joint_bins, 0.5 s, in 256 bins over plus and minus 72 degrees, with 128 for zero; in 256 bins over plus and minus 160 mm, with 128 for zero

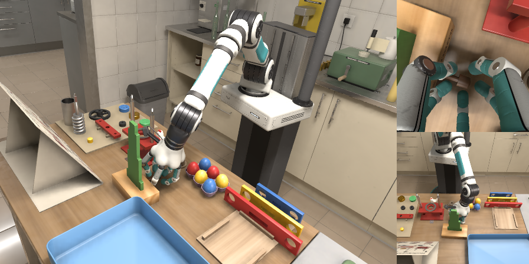R joints -28 45 78 -23 58 -111, 670 228 32, 17 -29 -94, -85 44 -29, 37, tips 0 -26 147, 25 -8 147, 15 22 147, -16 22 146, -24 -7 146. Torso joints 629. Base. Camera 1022 882 657, -52 -68 -52, -83 56 9

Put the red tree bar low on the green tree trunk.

125 112 158 98 93 158 61 128 128 128 128 128 128 128 128 128 128 128 128 127 128 129 128 128 128 128
